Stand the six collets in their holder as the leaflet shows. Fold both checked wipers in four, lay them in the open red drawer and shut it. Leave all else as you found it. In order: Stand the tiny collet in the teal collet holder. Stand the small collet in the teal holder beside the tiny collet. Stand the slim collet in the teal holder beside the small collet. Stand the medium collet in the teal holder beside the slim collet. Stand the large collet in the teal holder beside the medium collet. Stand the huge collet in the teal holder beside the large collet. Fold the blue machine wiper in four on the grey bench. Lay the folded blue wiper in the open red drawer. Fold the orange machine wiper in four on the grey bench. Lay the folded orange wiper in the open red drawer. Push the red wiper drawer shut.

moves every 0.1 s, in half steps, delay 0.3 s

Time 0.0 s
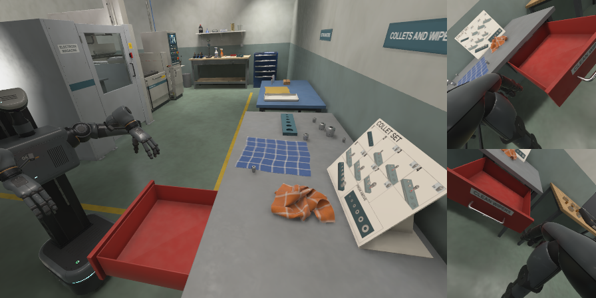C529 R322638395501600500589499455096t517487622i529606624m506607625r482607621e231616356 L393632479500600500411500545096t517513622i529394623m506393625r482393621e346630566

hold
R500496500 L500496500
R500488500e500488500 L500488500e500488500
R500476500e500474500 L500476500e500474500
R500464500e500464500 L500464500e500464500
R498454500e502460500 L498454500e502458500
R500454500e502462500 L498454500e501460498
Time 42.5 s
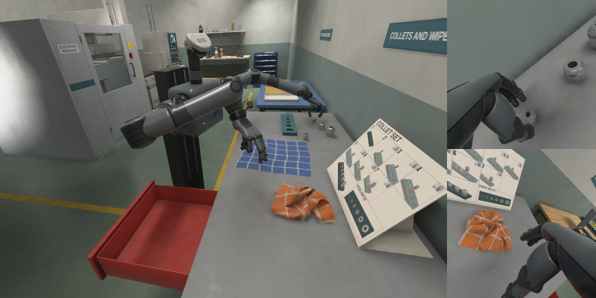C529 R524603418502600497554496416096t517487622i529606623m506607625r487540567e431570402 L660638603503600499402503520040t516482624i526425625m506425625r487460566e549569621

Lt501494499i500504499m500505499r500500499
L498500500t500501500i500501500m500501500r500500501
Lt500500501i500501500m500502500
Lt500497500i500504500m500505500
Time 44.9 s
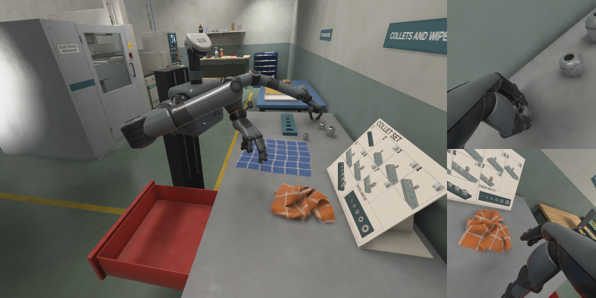C529 R525603418502600497554496416096t517487622i529606623m506607625r487540567e431570402 L660641603503600499402504520017t517470623i525436624m506438624r487459558e548568622

L397482516497522497500i499507498r500499499
L394488521498524499500
L397492524500526502500m500507497
L397498526501530506500e439458511
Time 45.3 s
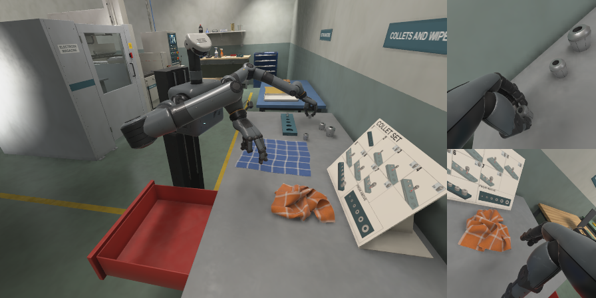C529 R524603418502600497554496416096t517487622i529606623m506607625r487540567e431570402 L645634603507600498405507530017t517470623i525435625m506438625r487458557e535553628

L412502520501530506500
L427508514501526506500
L449512511501520506500
L470512505499514504500
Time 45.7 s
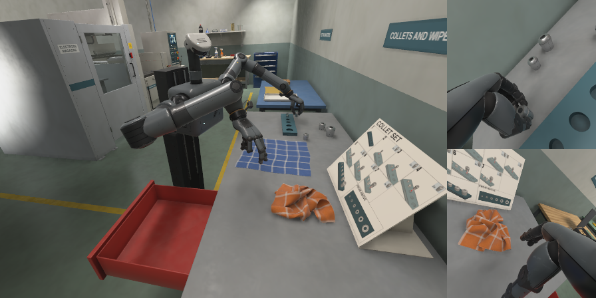C529 R524603418502600497554496416096t517487622i529606623m506607625r487540567e431570402 L623632608506600498413507548017t517470623i525436624m506438624r486458557e522542630

L486508502
L496504501500502502500
hold
L500498500
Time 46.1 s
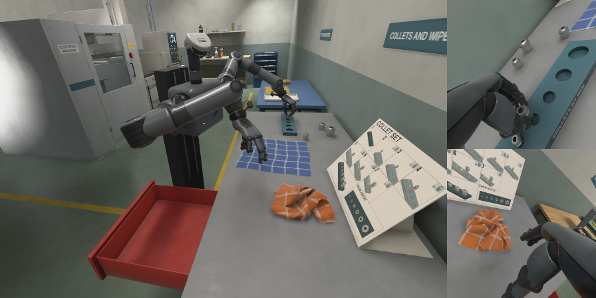C529 R524603418502600497554496416096t517487622i529606623m506607625r487540567e431570402 L614635610504600497419505559017t517470623i525436624m506438624r486458557e519542631

hold
hold
hold
L498504500
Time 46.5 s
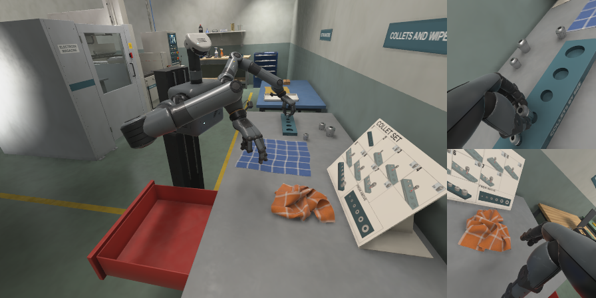C529 R524603418502600497554496416096t517487622i529606623m506607625r487540567e431569402 L614635610503600498420504559017t517470623i525436624m506438624r486458557e519542631

L498508499
L500510498
L500510500
L500510500
L500508500
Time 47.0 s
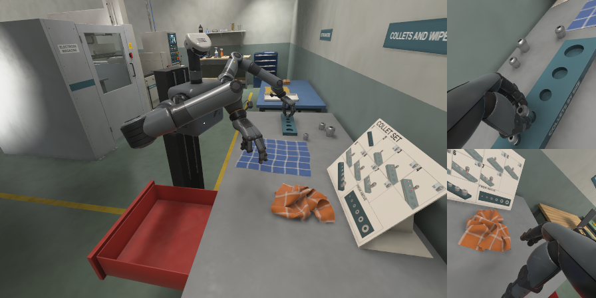C529 R524603418502600497554496416096t517487622i529606623m506607625r487540567e431569402 L613636610503600498420504559017t517470623i525436624m506438624r486458557e519542631

L498510500
L498510500
L500510498
L500508498
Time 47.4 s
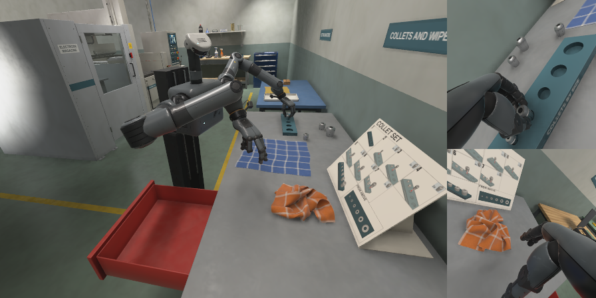C529 R524603418502600497554496416096t517487622i529606623m506607625r487540567e431569402 L613638610503600498419504559017t517470623i525436624m506438624r486458557e520543631

L500508500
L498508500
L498506500
L500500500
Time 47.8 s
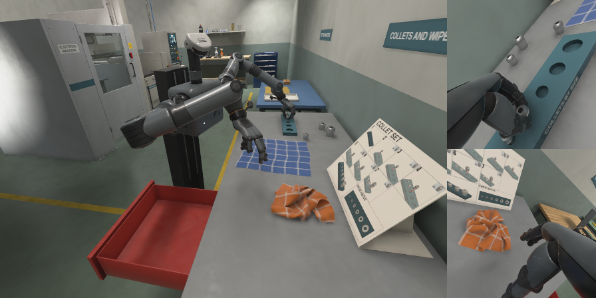C529 R524603418502600497554496416096t517487622i529606623m506607625r487540567e431569402 L613640610503600498420504559017t517470623i525436624m506438624r486458557e521544631

hold
hold
hold
hold
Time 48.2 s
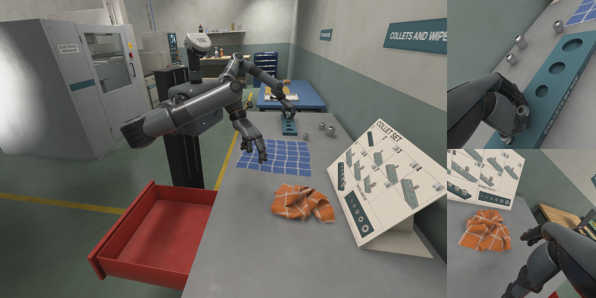C529 R524603418502600497554496416096t517487622i529606623m506607625r487540567e431569402 L613641610503600498420504559017t517470623i525436624m506438624r486458557e522544631

hold
L498500500t501492498i500504499m500504498
Lt500499500i500501500m500501500
Lt500501500i500499500m500499500
Lt500502500i500499500m500499500
Lt500502500i500498500m500498500
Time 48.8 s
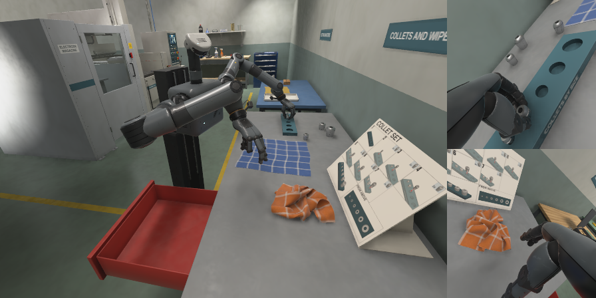C529 R524603418502600497554496416096t517487622i529606623m506607625r487540567e431569402 L613641610503600498420504559017t517470623i525435624m506437624r486458557e521544631

Lt500503500i500498500m500498500
Lt500504500i500497500m500497500
Lt500504500i500498500
Lt500504500i500500499
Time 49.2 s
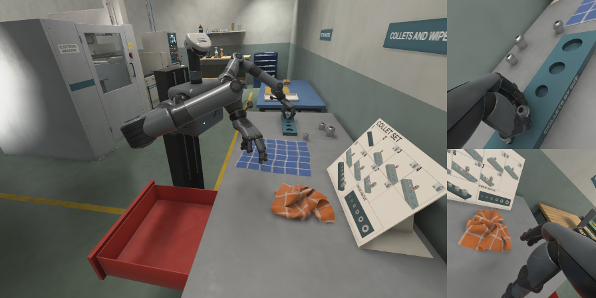C529 R524603418502600497554496416096t517487622i529606623m506607625r487540567e431569402 L613641610503600498420504559021t517472623i525433625m506435625r486458557e521544631

Li500501500
L500496500t500506500i500497500m500495500r500501502
L500486500t501513500i501491500m500489499r500501505
L502472493t500512500i501488500m500487499r500501505
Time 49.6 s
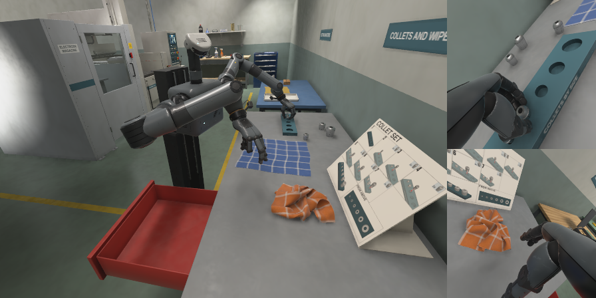C529 R524603418502600497554496416096t517487622i529606623m506607625r487540567e431569402 L613641610503600498420504559027t517476623i526431624m506433625r486458557e521544631

L505458478t500507500m500491500r500501506
L509458454500502500500r500501505
L516472424500504500500r500501504
L520486398500506500500
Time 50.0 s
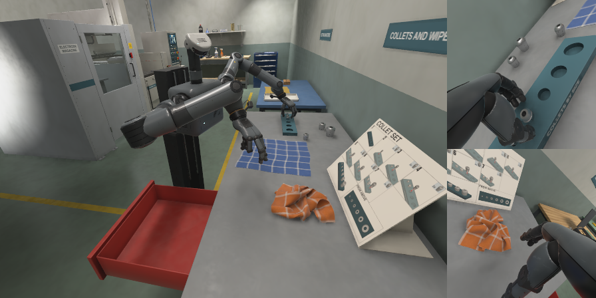C529 R524603418502600497554496416096t517487622i529606623m506607625r487540567e431570402 L614636609503600498419504559050t517487623i526421624m506421624r487459561e520543631

L519496388
L517502386500504500500
L512504384
L510502386
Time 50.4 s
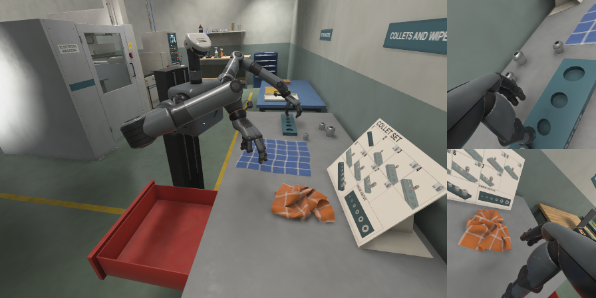C529 R524603418502600497554496416096t517487622i529606623m506607625r487540567e431570402 L617631589503600498421503562053t517488623i527419624m506419625r487460566e524541629

L508504385
L508502386
L506500387
L504496394498498499500
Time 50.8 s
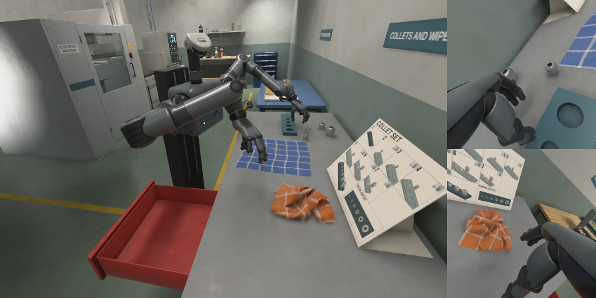C529 R524603418502600497554496416096t517487622i529606623m506607625r487540567e431569402 L620632567502600499422502563053t517488623i527419624m506419625r487460566e531546628

L499494407
L498494428500498498500
L498496451
L499498473
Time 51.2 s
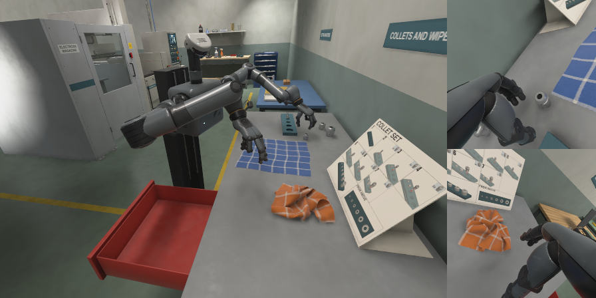C529 R524603418502600497554496416096t517487622i529606623m506607625r487540567e431569402 L621631542503600498421503562053t517488623i527419624m506419625r487460566e544562625

L499500490
L499500496
hold
hold
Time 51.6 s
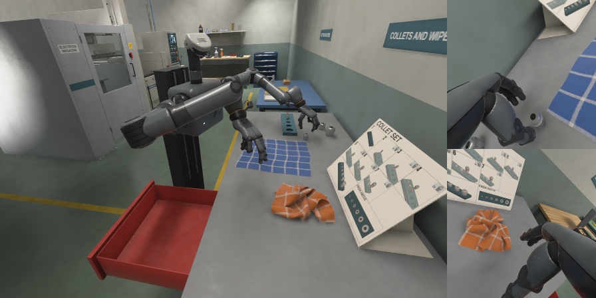C529 R524603418502600497554496416096t517487622i529606623m506607625r487540567e431569402 L621631535503600498421503561053t517488623i527419624m506419625r487460566e547567623

L498506500
L496512501
L494524501499500502500
L496534501t500496500i500503500m500503500
L498538500t500494500i500505500m500505500
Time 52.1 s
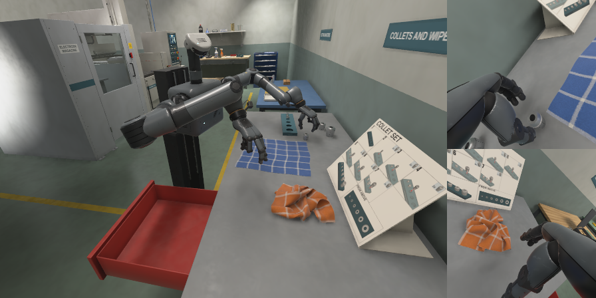C529 R524603418502600497554496416096t517487622i529606623m506607625r487540567e431569402 L621631535503600498421504561053t517488623i527419624m506419625r487460566e547567622

L500534498m500505500
L498528500i500501500m500501500
L500518500t501491499i500504500m500504499r500499498
L500508500t500500501i500501500m500501500r500500501
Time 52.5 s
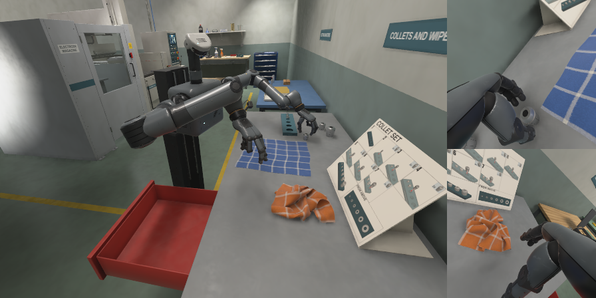C529 R524603418502600497554496416096t517487622i529606623m506607625r487540567e431569402 L620638535502600498421503561048t517485623i526421624m506421625r487460566e548570622

Lt500494499i500504499m500505499r500500499
Lt500503500i500499500m500499500r500500501
Lt500499500i500502500m500502500
Lt500495501i499507501m500506501
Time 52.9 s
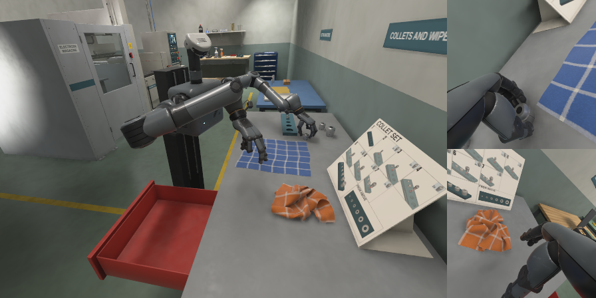C529 R524603418502600497554496416096t517487622i529606623m506607625r487540567e431569402 L620642535502600497421503561037t517479623i526425624m506425624r487460566e548573622

Lt500490501i499511501m500511501
Lt500489500i499511500m500511500
Lt500495499i500502499m500502499
Lt501487496i500505498m500504497r500500497
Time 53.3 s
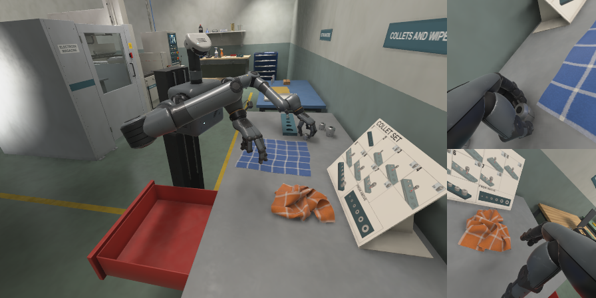C529 R524603418502600497554496416096t517487622i529606623m506607625r487540567e431569402 L620642535502600497421503561030t517476624i526430625m506430625r487460566e548572622

Lt502479493i499508497m500507496
Li499510497m500508496r500500497
Lt502480494i499512497m500511497r500500497
Lm500511496r500500497
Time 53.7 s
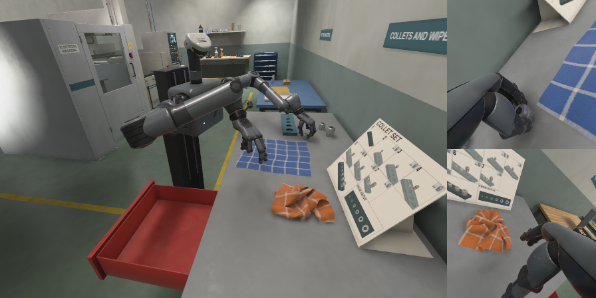C529 R524603418502600497554496416096t517487622i529606623m506607625r487540567e431570402 L620642535502600498421503561023t517473623i525432625m506433624r487460564e548572622

Lr500500497
Lr500500497
hold
L500496500r500499498
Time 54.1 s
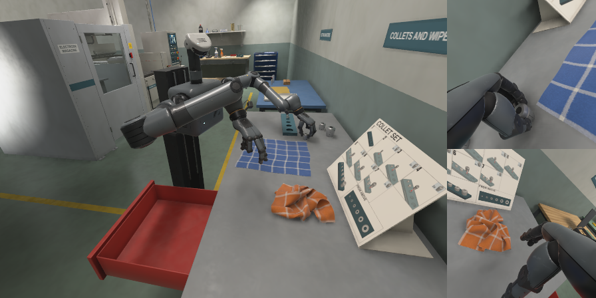C529 R524603418502600497554496416096t517487622i529606623m506607625r487540567e431570402 L620642535502600497421503561023t517472623i525433625m506434625r487459561e548572622

L500488500
L499476502
L499464521r500499499
L499456544
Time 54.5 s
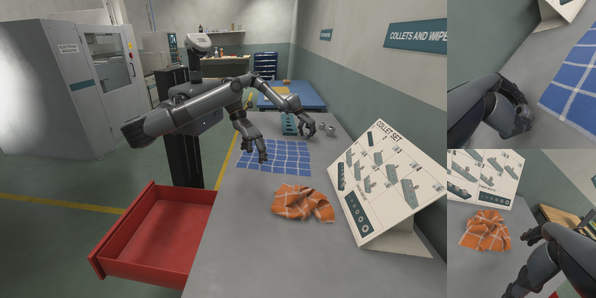C529 R524603418502600497554496416096t517487622i529606623m506607625r487540567e431569402 L620641535502600497421503561023t517472623i525433625m506434624r487459558e548572622

L490458575500500498500
L481468596500502498500
L476476609500504500500
L474482608500506500500
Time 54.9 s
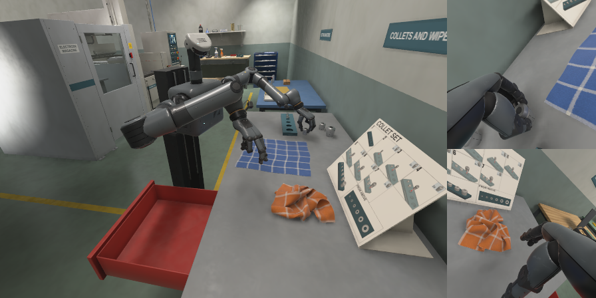C529 R525603418502600497554496416096t517487622i529606623m506607625r487540567e431569402 L620634541503600497421504561023t517472623i525433625m506434624r487458557e545566624

L474488608502510500500e438432501
L476492607502514501500
L480496610502518501500
L483502612502520501500
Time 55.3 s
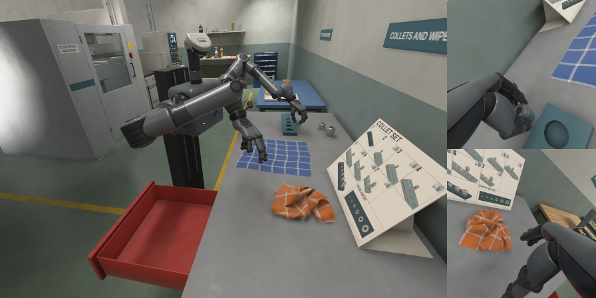C529 R524603418502600497554496416096t517487622i529606623m506607625r487540567e431569402 L613630566504600497424504565023t517472623i525433625m506434624r486458557e527542627

L491510595500522502500
L496518575500520502500
L501520551502516501500
L503518528502510501500
